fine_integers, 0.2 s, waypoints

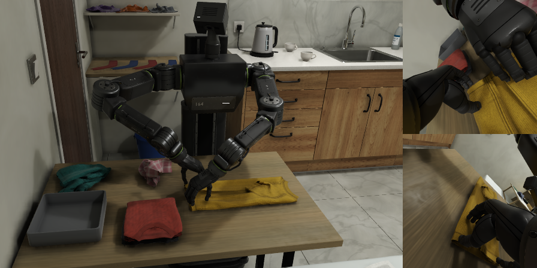R 467 -138 792, 0 1 -100, 6 100 1, 39, tips 13 14 104, 18 65 105, 3 65 105, -10 65 102, -23 67 92. L 577 -134 793, 0 -1 -100, -6 100 -1, 39, tips 12 -14 104, 18 -65 105, 4 -65 105, -11 -66 103, -23 -67 92. Base. Camera 1551 -306 1489, -89 16 -42, 16 99 2
46715,-13847,79207,982,31369,126,3866,1272,1383,10438,1770,6506,10517,331,6513,10537,-1034,6545,10232,-2321,6735,9208,57690,-13441,79280,-936,31400,-142,3866,1247,-1353,10442,1762,-6469,10521,354,-6489,10524,-1055,-6558,10252,-2313,-6721,9161,0,0,0

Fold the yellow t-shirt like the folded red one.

46721,-13872,78026,879,31427,294,3862,1258,1383,10443,1773,6487,10516,327,6540,10538,-1037,6534,10229,-2315,6798,9209,57758,-13296,77978,-796,31381,-313,3874,1260,-1322,10442,1764,-6431,10518,349,-6528,10526,-1059,-6573,10248,-2311,-6704,9162,-24,-1,0
